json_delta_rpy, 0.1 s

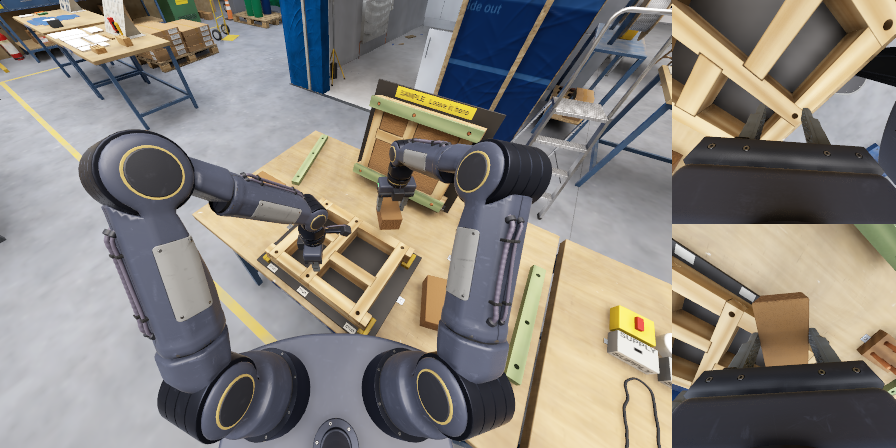R 579 -188 172, 0 0 -100, 3 -100 0, 69. L 392 58 139, -1 -2 -100, -100 3 1, 51. Base. Head 0 53. Camera 48 0 773, 61 0 -80, 0 -100 0

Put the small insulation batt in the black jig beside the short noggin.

{"right": {"position": {"x": 2.2, "y": 29.8, "z": 4.3}, "rotation": {"roll": -0.1, "pitch": 0.0, "yaw": 7.7}, "grip": 0.54}, "left": {"position": {"x": -0.9, "y": 24.5, "z": 4.8}, "rotation": {"roll": 0.2, "pitch": -0.1, "yaw": 8.1}}}
